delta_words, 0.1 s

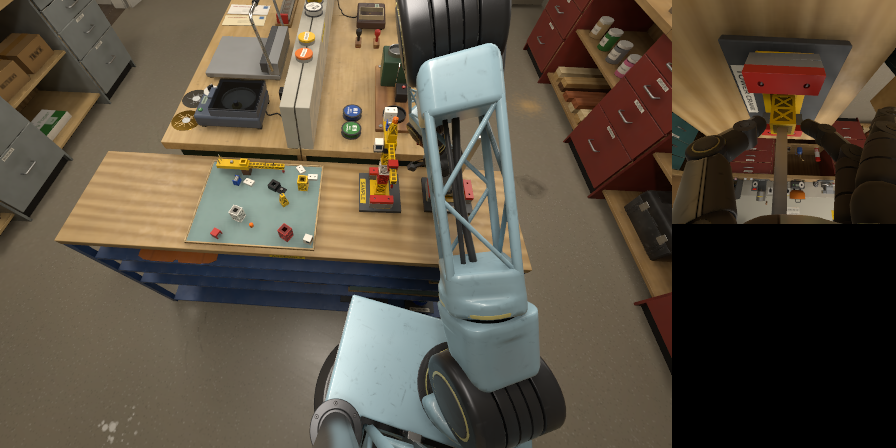R 395 796 611, 53 85 -4, 8 0 100, 46, tips 0 -36 176, 30 121 160, 0 33 178, -30 121 160. Base. Camera 1701, 0 87 49, 100 0 0

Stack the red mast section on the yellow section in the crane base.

R left 6 up 19 tipaway 0 open 1t500500500i500503497m500500500r500504496
